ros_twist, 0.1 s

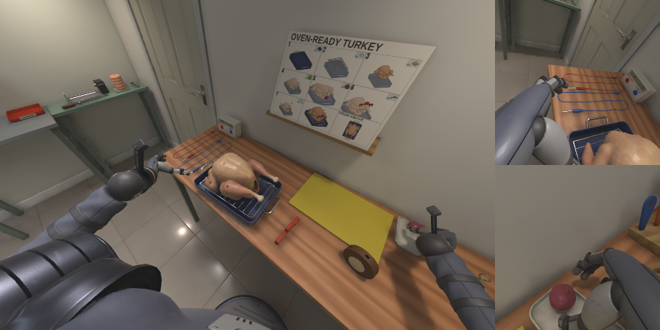R 614 -513 900, 63 0 -78, 14 -98 11, 62, tips 15 8 125, 24 85 126, 6 85 125, -10 40 66, -21 39 60. L 439 423 1092, 74 -35 -57, -33 -93 14, 96, tips 16 37 106, 21 -130 107, 4 -130 108, -12 -131 104, -30 -123 86. Base. Camera 126 29 1533, 65 25 -72, 35 -94 0

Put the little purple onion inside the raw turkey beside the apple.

right_twist: {linear: {x: 0.048, y: -0.001, z: -0.057}, angular: {x: 0.00, y: 0.00, z: 0.00}}
right_gripper: {position: 0.062}
right_thumb: {thumb_x: 0.000, thumb_y: 0.000, thumb_z: 0.000}
right_index: {index_x: 0.000, index_y: 0.000, index_z: 0.000}
right_middle: {middle_x: 0.000, middle_y: 0.000, middle_z: 0.000}
right_ring: {ring_x: 0.000, ring_y: 0.000, ring_z: 0.000}
right_little: {little_x: 0.000, little_y: 0.000, little_z: 0.000}
left_twist: {linear: {x: 0.000, y: 0.000, z: 0.000}, angular: {x: 0.00, y: 0.00, z: 0.00}}
left_gripper: {position: 0.096}
left_thumb: {thumb_x: 0.000, thumb_y: 0.000, thumb_z: 0.000}
left_index: {index_x: 0.000, index_y: 0.000, index_z: 0.000}
left_middle: {middle_x: 0.000, middle_y: 0.000, middle_z: 0.000}
left_ring: {ring_x: 0.000, ring_y: 0.000, ring_z: 0.000}
left_little: {little_x: 0.000, little_y: 0.000, little_z: 0.000}
cmd_vel: {linear: {x: 0.000, y: 0.000}, angular: {z: 0.00}}
